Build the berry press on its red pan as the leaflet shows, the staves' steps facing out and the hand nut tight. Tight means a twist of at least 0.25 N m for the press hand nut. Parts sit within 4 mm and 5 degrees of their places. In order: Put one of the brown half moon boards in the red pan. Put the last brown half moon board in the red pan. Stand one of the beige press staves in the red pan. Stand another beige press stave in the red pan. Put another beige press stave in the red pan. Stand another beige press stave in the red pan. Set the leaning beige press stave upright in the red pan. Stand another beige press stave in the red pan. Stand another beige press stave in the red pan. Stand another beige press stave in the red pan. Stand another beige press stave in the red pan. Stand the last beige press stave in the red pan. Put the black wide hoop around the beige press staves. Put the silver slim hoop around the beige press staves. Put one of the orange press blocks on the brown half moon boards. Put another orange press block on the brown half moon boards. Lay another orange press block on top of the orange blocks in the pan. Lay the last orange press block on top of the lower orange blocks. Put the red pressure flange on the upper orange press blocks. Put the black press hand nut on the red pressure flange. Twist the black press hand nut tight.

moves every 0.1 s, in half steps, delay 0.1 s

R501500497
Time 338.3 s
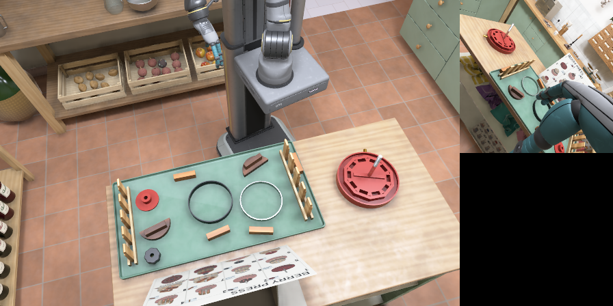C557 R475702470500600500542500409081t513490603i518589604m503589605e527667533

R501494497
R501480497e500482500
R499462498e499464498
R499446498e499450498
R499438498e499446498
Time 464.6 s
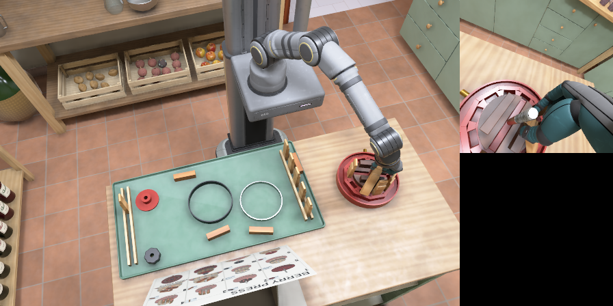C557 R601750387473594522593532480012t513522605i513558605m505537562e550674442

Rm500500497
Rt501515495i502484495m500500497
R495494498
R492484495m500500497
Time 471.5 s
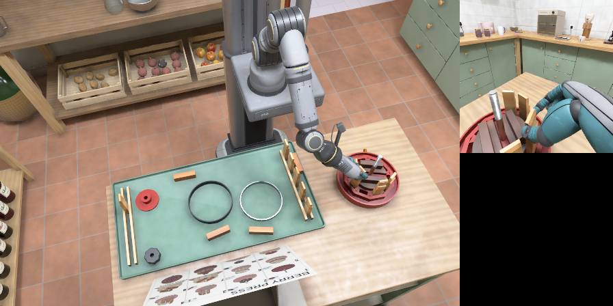C557 R585745384560574531546501411011t511524604i512557605m505538553e528660448

hold
hold
R500504500
R498506501
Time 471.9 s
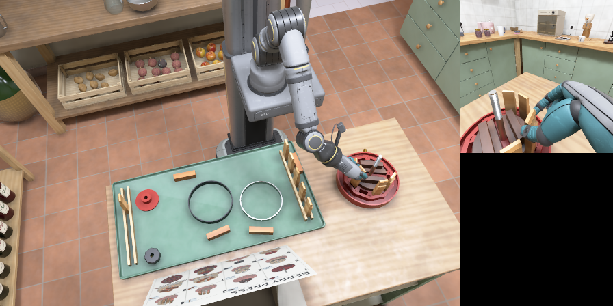C557 R585745384560574531546501411011t513523604i512556605m505538553e528660448

R498510501
R497510499
R499510498500502500500
Rt499516495
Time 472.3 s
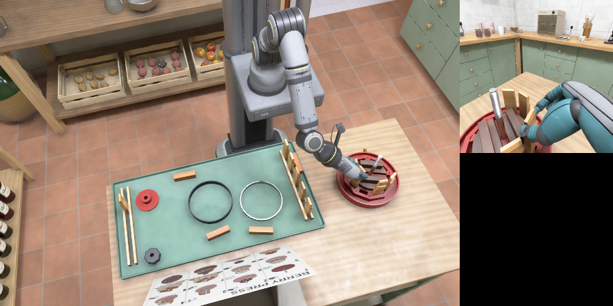C557 R585746385560574531546500411011t514523604i513556605m505538553e528661448

hold
hold
hold
R500508500
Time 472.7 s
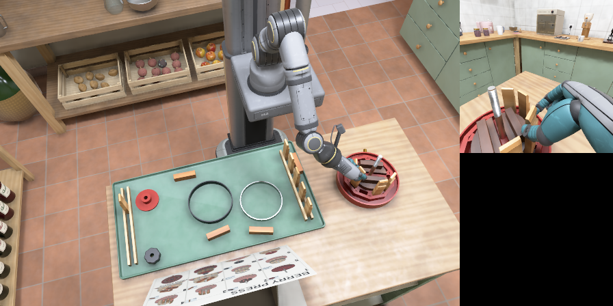C557 R585747384560574530545500411009t513525604i513554604m505538553e528661447

R500514500
R500522500
R499522498
R499516498
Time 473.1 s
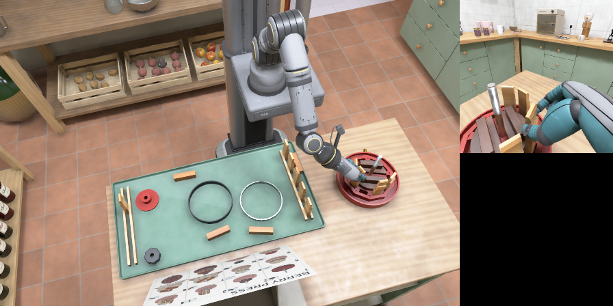C557 R585749385560574530545500411008t512526604i513554604m505538553e528662446

hold
R500504500
hold
hold
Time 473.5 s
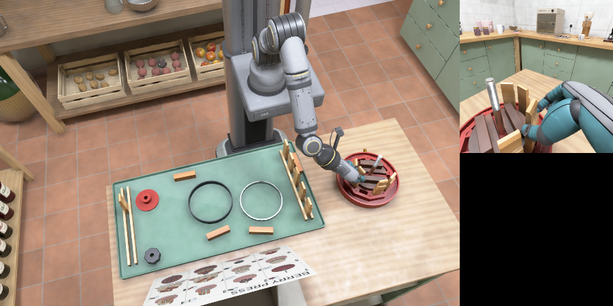C557 R585751384560574530545500411008t512525604i513554604m505538553e528662445

hold
R500498500t502513496
R500496500
R500496500500502500500
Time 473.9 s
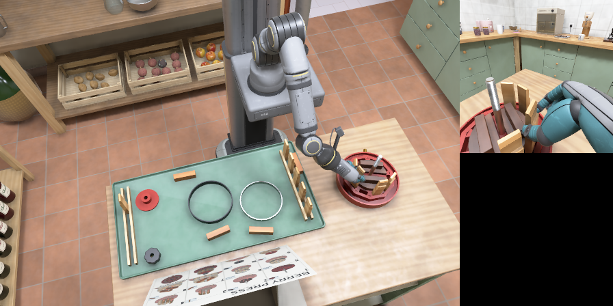C557 R585751385560574530545500411008t512525604i513554604m505538553e528662445

R498496501499504503500
hold
R498498501499504503500
hold
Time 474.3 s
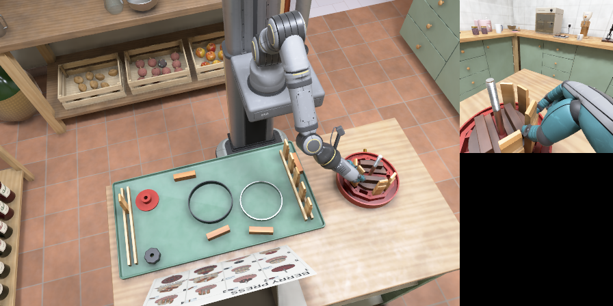C557 R585751385560575529543500410009t512525604i513554604m505538553e528662446

R501500502501504502500
hold
R500498500
hold
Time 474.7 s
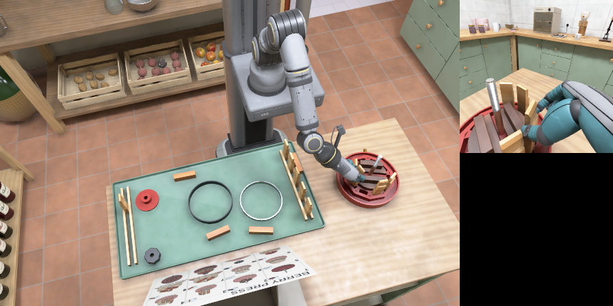C557 R585751385559575528542501409009t512525604i513554604m505538553e528661447

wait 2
R499500498498500501500
hold
R500500496497498499500
R500498496497498499500
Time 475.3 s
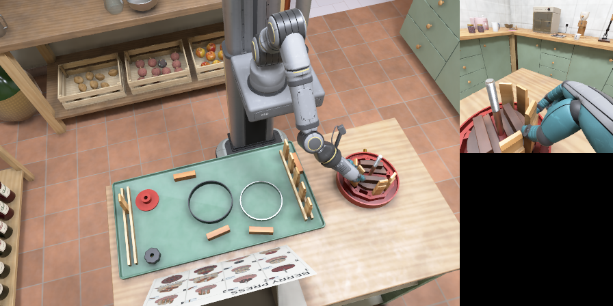C557 R585751385559576527541501409009t512525604i513554604m505538553e528661447

hold
R499498498498500501500
hold
hold
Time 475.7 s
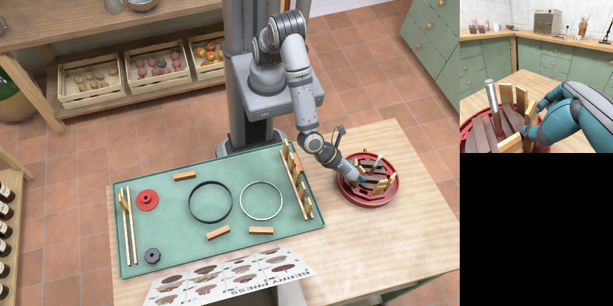C557 R586750384559576527542499409009t512525604i513554604m505538553e528661447

hold
R498502501
R497504499500502500500
R497506499
R499508498
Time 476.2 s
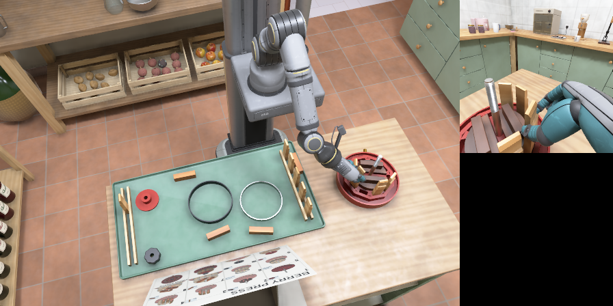C557 R586751384559576526542499409009t512525604i513554604m505538553e528661447

R500508500
R500508500
hold
hold
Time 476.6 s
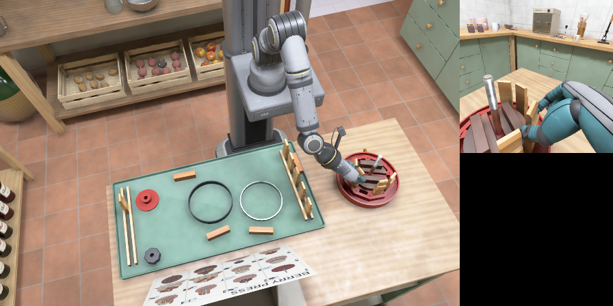C557 R586752384559576526541499409010t512524604i513555605m505538553e528662446

Rt503515496
hold
hold
R499504498
R499510498
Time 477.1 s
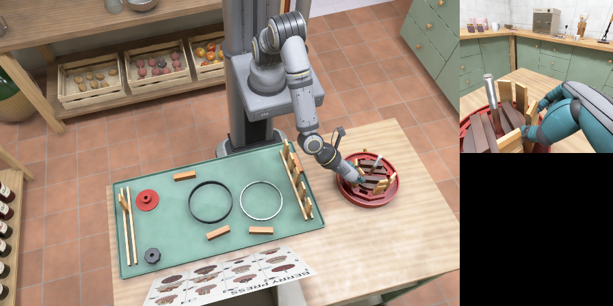C557 R586752384559576526541499409011t513523604i513555605m505538553e528662446

R499514498
R500516500
R500516500
R500514500
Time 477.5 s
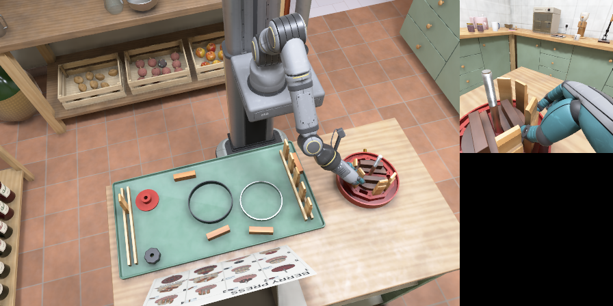C557 R586754384559576526541499409012t514522605i513555605m505538553e528663445

R499510498
hold
hold
hold
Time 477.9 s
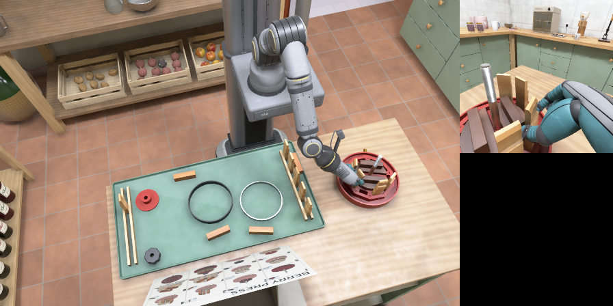C557 R586756384559576526541499409012t514522605i513555605m505538553e528664443

Rt500513497i502489497
Rt500504499i501496499
Rt500499500i500501500
R500500500t500499500i500501500
Rt500499500i500501500
hold
R497500499
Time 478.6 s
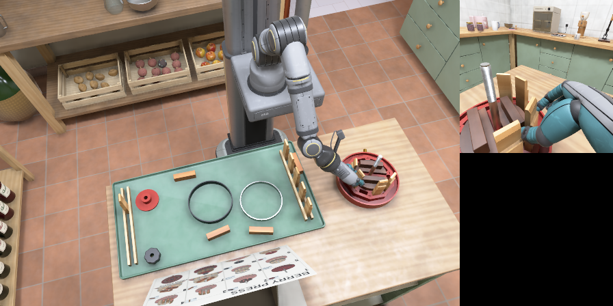C557 R586756384559576526541499409015t513520605i513558605m505538553e528664443

R490500495
R482498492
R476488488498500505500
R473476485495500510500
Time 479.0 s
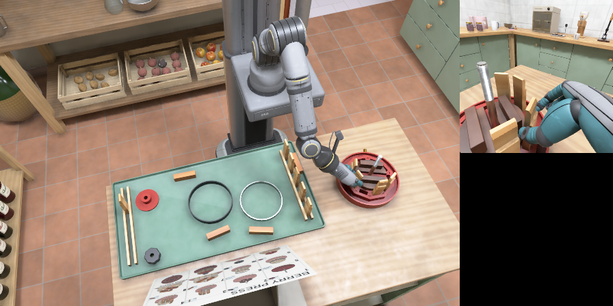C557 R584757383559576526541499409015t513520605i513558605m505538553e528664443

R473458485493500515500
R473446487491500521500t500499500
R476438488488500526500m500499504
R479436489488500526500i500501500m500498506
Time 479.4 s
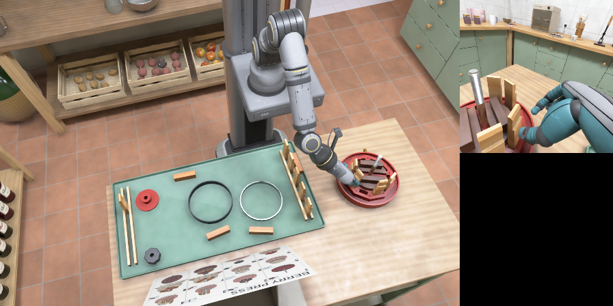C557 R580750381552582523541499409016t513520605i513558605m505538553e528661447

R480442488488500524500m500499507
R484452491491500521500m500500505
R489468494t499500500m500501503
Rm500500502
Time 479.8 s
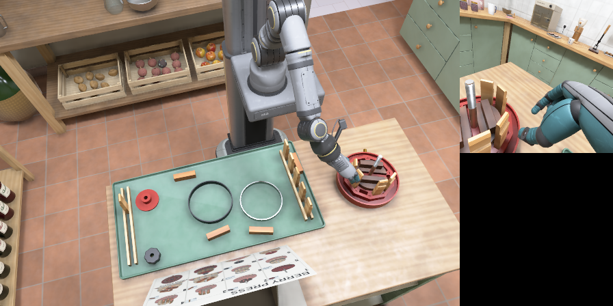C557 R576741379541590518542499409016t513519605i513559605m505536560e528656455

R497494497499500503500m500500502
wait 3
Ri500502501
Rt500493501i501508502m499501508
Rt500483501i501518501m498512529
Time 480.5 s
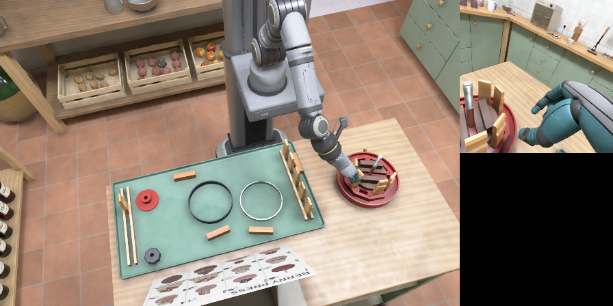C557 R576740379539591517542499409016t513519605i513559605m505536562e529655456

Rt500475499i504524499m499531539
Rt500477498i506520498m499549532
Ri506512498m502538514
Rm502524502
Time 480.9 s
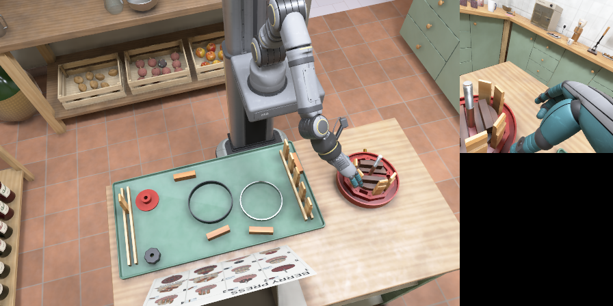C557 R576740379539591517542499409066t513496605i517584606m503565603e529655456

Rm501510499
hold
hold
B500496500
